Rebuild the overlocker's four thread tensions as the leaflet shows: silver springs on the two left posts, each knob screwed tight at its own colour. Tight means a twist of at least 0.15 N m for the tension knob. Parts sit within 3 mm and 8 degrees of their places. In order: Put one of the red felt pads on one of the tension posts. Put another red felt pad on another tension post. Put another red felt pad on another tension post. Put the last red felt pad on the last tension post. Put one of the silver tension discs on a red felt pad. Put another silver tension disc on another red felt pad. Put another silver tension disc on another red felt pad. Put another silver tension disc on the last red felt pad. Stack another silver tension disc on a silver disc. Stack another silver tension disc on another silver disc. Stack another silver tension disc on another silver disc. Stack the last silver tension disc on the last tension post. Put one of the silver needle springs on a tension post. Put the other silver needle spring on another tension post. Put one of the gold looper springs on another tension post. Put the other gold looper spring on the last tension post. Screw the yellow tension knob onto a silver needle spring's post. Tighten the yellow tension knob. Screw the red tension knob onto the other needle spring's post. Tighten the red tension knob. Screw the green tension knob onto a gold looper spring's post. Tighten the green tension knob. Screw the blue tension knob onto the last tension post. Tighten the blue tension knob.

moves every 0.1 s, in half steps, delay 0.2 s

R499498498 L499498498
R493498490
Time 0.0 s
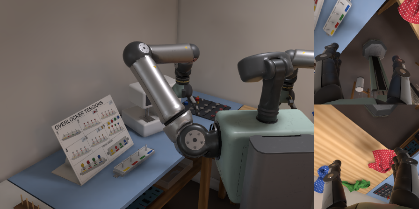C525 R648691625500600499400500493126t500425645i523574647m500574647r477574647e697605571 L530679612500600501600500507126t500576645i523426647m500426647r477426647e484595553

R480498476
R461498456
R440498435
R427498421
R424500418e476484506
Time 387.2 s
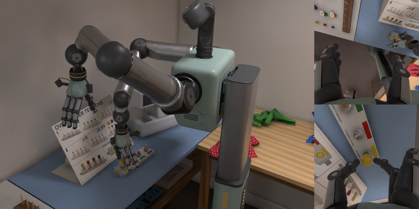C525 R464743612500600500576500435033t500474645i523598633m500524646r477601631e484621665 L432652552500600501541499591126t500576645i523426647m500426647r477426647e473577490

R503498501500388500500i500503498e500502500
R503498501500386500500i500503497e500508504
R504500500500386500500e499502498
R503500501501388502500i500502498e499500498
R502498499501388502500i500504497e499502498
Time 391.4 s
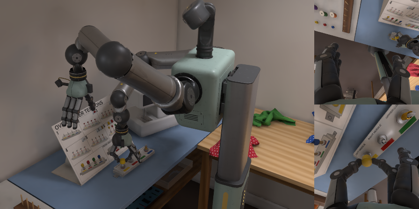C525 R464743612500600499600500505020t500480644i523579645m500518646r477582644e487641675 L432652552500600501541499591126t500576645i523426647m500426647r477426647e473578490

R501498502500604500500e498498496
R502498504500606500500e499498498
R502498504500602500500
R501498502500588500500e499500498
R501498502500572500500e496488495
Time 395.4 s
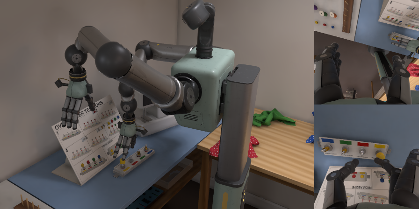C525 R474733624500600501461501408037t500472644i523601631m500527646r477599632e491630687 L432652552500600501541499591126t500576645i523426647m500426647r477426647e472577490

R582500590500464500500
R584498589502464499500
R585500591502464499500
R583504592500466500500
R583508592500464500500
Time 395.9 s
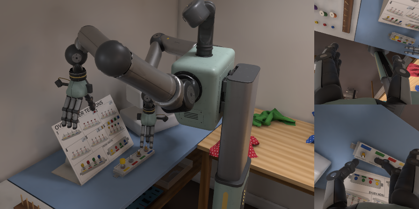C525 R499733651500600500498500400037t500472644i523601631m500527646r477599632e515627717 L432652552500600501541499591126t500576645i523426647m500426647r477426647e472577489

R583512592502464499500
R584512594502464499500
R582512590502464499500
R585510587502464499500
R589506585502464499500
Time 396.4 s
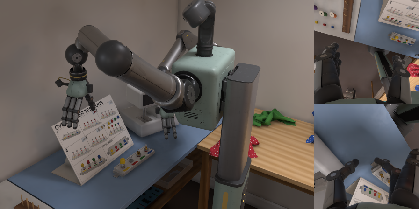C525 R521736676500600500531500405037t500472644i523601631m500527646r477599632e556629735 L432652552500600501541499591126t500576645i523426647m500426647r477426647e472577489

R593502574500464500500
R595500560500466500500
R602500555502466499500e672514434
R607500557502464499500e661502414
R607498566502462499500
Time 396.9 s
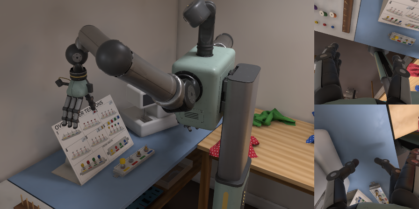C525 R543737695500600499558499419037t500472644i523601631m500527646r477599632e600632730 L433652552500600501541499591126t500576645i523426647m500426647r477426647e472577489

R597498575502462499500
R587500586502464499500e575492427
R577500597502464499500
R564498603502464499500
R560498604502462499500e510490489
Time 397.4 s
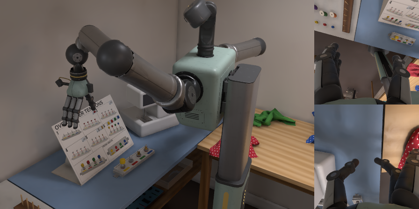C525 R570737715500600499582500443037t500472644i523601631m500527646r477599632e634631706 L433652552500600501541499591126t500576645i523426647m500426647r477426647e472577490

R559500607500462500500e499496503
R559498607500464500500e489496514
R557496606502464499500e482492523
R557496606502462499500e476494530
R556494604502464499500e467494534
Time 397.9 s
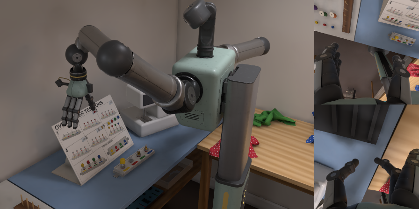C525 R588737747500600499597500477037t500472644i523601631m500527646r477599632e634628706 L433652552500600501541499591126t500576645i523426647m500426647r477426647e472577490

R558490603502464499500e463494539
R557486602502464499500e455496542
R556486600502466499500e444500547
R548488586502474499500e441504544
R538492570502482499500e442506541
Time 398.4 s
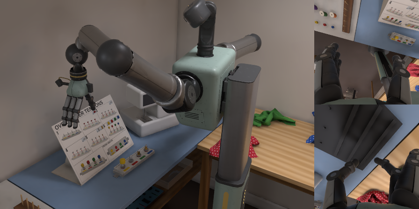C525 R601735774500600499600500509037t500472644i523601631m500527646r477599632e626627714 L433652553500600501541499591126t500576645i523426647m500426647r477426647e472577490

R528500547502488499500e454512529
R516506526502494499500
R509504511
hold
R501496497502500499500
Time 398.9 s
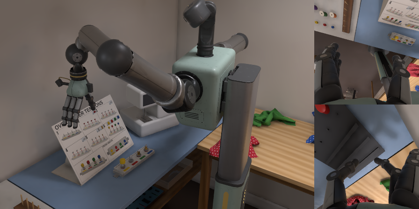C525 R610735791500600499597501524037t500472644i523601631m500527646r477599632e612629724 L433652553500600501541500591126t500576645i523426647m500426647r477426647e472577490

hold
R501498497
hold
B505499500
B516497500
B530494501
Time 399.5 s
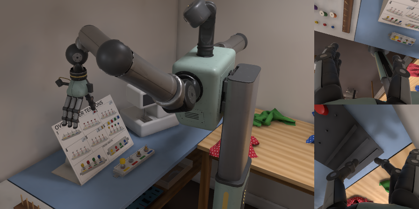C525 R611735791500600500597500525037t500472644i523601631m500527646r477599632e612629724 L433652552500600501541500591126t500576645i523426647m500426647r477426647e472577490

B541491501
B549489501
B552489501
B553489501
B549490501
